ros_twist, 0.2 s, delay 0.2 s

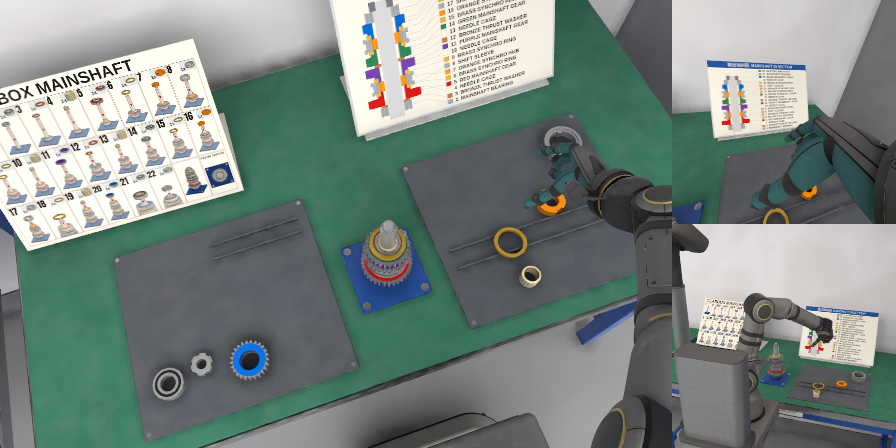R 464 -206 232, 36 50 -79, 80 -61 -2, 53, tips 13 -5 104, 13 84 105, 5 37 63. Base. Camera 151 165 983, 41 -9 -91, -31 -95 -5

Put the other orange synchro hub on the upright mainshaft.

twist: {linear: {x: -0.013, y: -0.165, z: -0.027}, angular: {x: -0.05, y: 0.00, z: -0.67}}
gripper: {position: 0.053}
thumb: {thumb_x: 0.000, thumb_y: 0.000, thumb_z: 0.000}
index: {index_x: 0.000, index_y: 0.000, index_z: 0.000}
middle: {middle_x: 0.000, middle_y: 0.000, middle_z: 0.000}
cmd_vel: {linear: {x: 0.000, y: 0.000}, angular: {z: 0.00}}
